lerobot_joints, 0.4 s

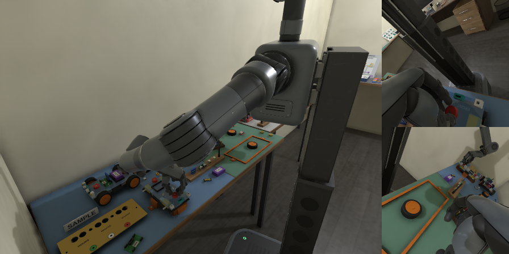R joints -41 54 19 127 93 -79 -80, 267 -369 121, 0 1 -100, 12 99 1, 31, tips 17 14 109, 27 79 110, 6 44 75, -13 40 67. L joints 22 76 -55 92 -75 81 46, 336 310 79, 1 0 -100, 81 58 1, 13, tips 17 -31 124, 25 -63 125, 6 -58 123, -13 -40 67. Torso joints 787. Base. Camera -37 802 632, 46 -78 -42, -87 -49 -4
{"right_j1.pos": -41.2, "right_j2.pos": 53.5, "right_j3.pos": 19.1, "right_j4.pos": 127.3, "right_j5.pos": 93.3, "right_j6.pos": -78.8, "right_j7.pos": -80.0, "right_grip.pos": 33, "right_thumb_x.pos": 17.1, "right_thumb_y.pos": 13.7, "right_thumb_z.pos": 109.2, "right_index_x.pos": 26.9, "right_index_y.pos": 79.1, "right_index_z.pos": 110.1, "right_middle_x.pos": 5.6, "right_middle_y.pos": 44.0, "right_middle_z.pos": 74.8, "right_ring_x.pos": -13.1, "right_ring_y.pos": 40.2, "right_ring_z.pos": 66.7, "left_j1.pos": 21.7, "left_j2.pos": 75.9, "left_j3.pos": -54.7, "left_j4.pos": 92.1, "left_j5.pos": -74.8, "left_j6.pos": 80.6, "left_j7.pos": 45.7, "left_grip.pos": 13, "left_thumb_x.pos": 16.8, "left_thumb_y.pos": -30.8, "left_thumb_z.pos": 123.9, "left_index_x.pos": 24.9, "left_index_y.pos": -62.6, "left_index_z.pos": 124.7, "left_middle_x.pos": 5.6, "left_middle_y.pos": -57.7, "left_middle_z.pos": 122.5, "left_ring_x.pos": -13.1, "left_ring_y.pos": -40.4, "left_ring_z.pos": 66.7, "t1.pos": 787.4, "forward.pos": 0.0, "left.pos": 0.0, "turn_left.pos": 0.0}

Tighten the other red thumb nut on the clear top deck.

{"right_j1.pos": -41.3, "right_j2.pos": 53.5, "right_j3.pos": 19.2, "right_j4.pos": 127.4, "right_j5.pos": 93.3, "right_j6.pos": -78.8, "right_j7.pos": -79.9, "right_grip.pos": 33, "right_thumb_x.pos": 17.0, "right_thumb_y.pos": 13.2, "right_thumb_z.pos": 109.2, "right_index_x.pos": 27.0, "right_index_y.pos": 79.3, "right_index_z.pos": 110.9, "right_middle_x.pos": 5.6, "right_middle_y.pos": 44.0, "right_middle_z.pos": 74.9, "right_ring_x.pos": -13.2, "right_ring_y.pos": 40.2, "right_ring_z.pos": 66.7, "left_j1.pos": 35.3, "left_j2.pos": 69.2, "left_j3.pos": -65.7, "left_j4.pos": 97.6, "left_j5.pos": -99.9, "left_j6.pos": 97.5, "left_j7.pos": 16.4, "left_grip.pos": 18, "left_thumb_x.pos": 16.4, "left_thumb_y.pos": -31.1, "left_thumb_z.pos": 124.1, "left_index_x.pos": 24.8, "left_index_y.pos": -62.6, "left_index_z.pos": 124.6, "left_middle_x.pos": 5.6, "left_middle_y.pos": -68.9, "left_middle_z.pos": 127.7, "left_ring_x.pos": -13.2, "left_ring_y.pos": -40.6, "left_ring_z.pos": 66.7, "t1.pos": 787.1, "forward.pos": 0.1, "left.pos": 0.0, "turn_left.pos": 0.0}
